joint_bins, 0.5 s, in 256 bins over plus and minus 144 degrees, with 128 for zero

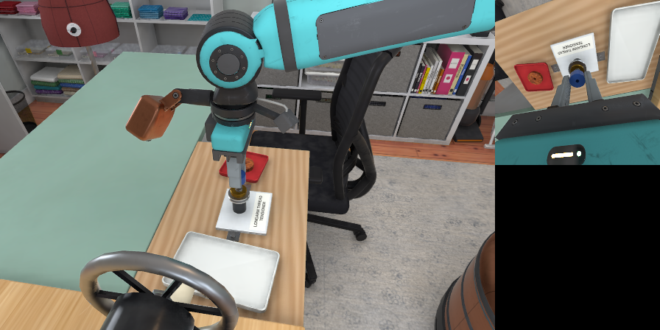R joints -28 28 74 0 77 9, 825 409 849, 0 0 -100, -33 95 0, 27. Camera 587 770 1242, 39 -65 -65, -87 -50 -2

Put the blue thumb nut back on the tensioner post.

128 128 128 128 128 181 2
